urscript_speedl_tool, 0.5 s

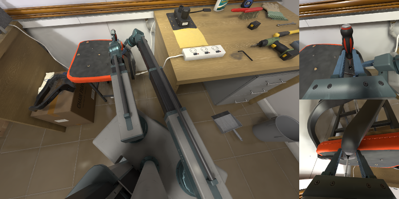R -233 619 786, -63 74 21, -27 4 -96, 47. L -268 521 794, -21 33 92, 98 0 22, 20. Camera 1211, 0 89 45, 100 0 0

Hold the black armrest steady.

speedl(in_tool([0.000, 0.000, 0.000, 0.00, 0.00, 0.00]), a=5) # right
rq_move(134) # right
speedl(in_tool([-0.006, -0.001, 0.006, -0.07, -0.04, 0.03]), a=5) # left
rq_move(255) # left
